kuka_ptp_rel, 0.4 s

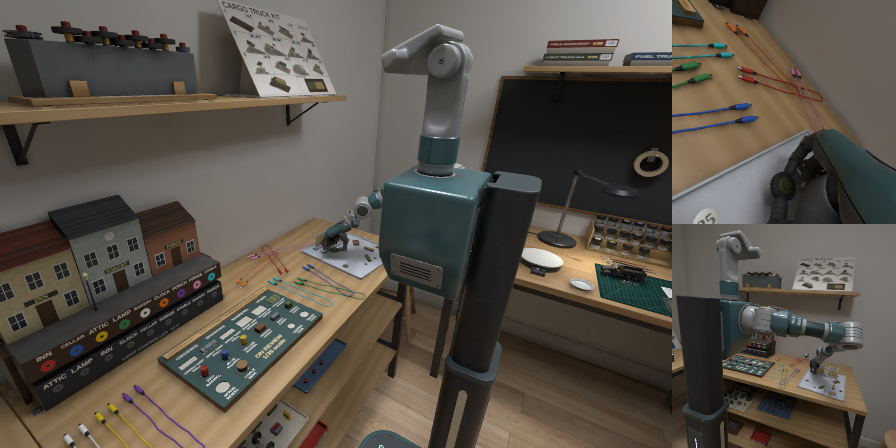R joints 73 77 -107 97 80 -21 1, 497 -354 37, 0 0 -100, 92 39 0, 14, tips 18 26 106, 18 67 108, 6 44 63, -10 42 57, -22 41 52. Torso joints 742. Base. Camera -118 651 680, 48 -78 -40, -85 -53 2

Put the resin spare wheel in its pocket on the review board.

PTP_REL {A1 -3.93, A2 -3.41, A3 4.32, A4 10.49, A5 -23.78, A6 -5.83, A7 24.11}
GRIP(0.0)
